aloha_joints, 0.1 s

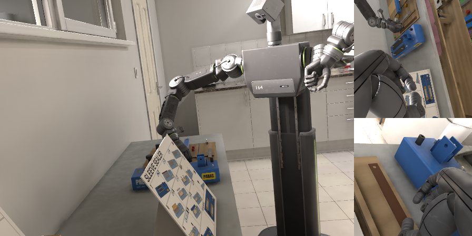R joints 34 76 -69 92 124 -46 -73, 381 -340 42, -16 11 -98, 45 89 3, 14, tips 14 21 91, 14 58 92, 5 37 63, -8 34 55, -18 33 50. L joints 120 76 -108 112 121 -65 -92, 473 268 367, 57 -2 -82, 33 92 21, 0, tips 15 -31 90, 16 -48 92, 5 -37 63, -9 -34 56, -18 -33 50. Torso joints 790. Base. Camera 1606 531 535, -79 -58 -18, -57 81 -13
[2.094, 1.327, -1.877, 1.957, 2.114, -1.129, -1.604, 0.00, 0.015, -0.031, 0.090, 0.016, -0.048, 0.092, 0.005, -0.037, 0.063, -0.009, -0.034, 0.056, -0.018, -0.033, 0.050, 0.599, 1.323, -1.199, 1.612, 2.163, -0.804, -1.270, 0.17, 0.014, 0.021, 0.091, 0.014, 0.058, 0.092, 0.005, 0.037, 0.063, -0.008, 0.034, 0.055, -0.018, 0.033, 0.050, 0.790, 0.000, 0.000, 0.000]

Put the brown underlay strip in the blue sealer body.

[2.094, 1.327, -1.877, 1.957, 2.113, -1.129, -1.604, 0.01, 0.014, -0.031, 0.090, 0.015, -0.048, 0.092, 0.005, -0.037, 0.063, -0.008, -0.034, 0.055, -0.018, -0.033, 0.050, 0.571, 1.362, -1.210, 1.670, 2.165, -0.662, -1.106, 0.17, 0.014, 0.021, 0.091, 0.014, 0.058, 0.092, 0.005, 0.037, 0.063, -0.008, 0.034, 0.056, -0.018, 0.033, 0.050, 0.790, 0.000, 0.000, 0.000]
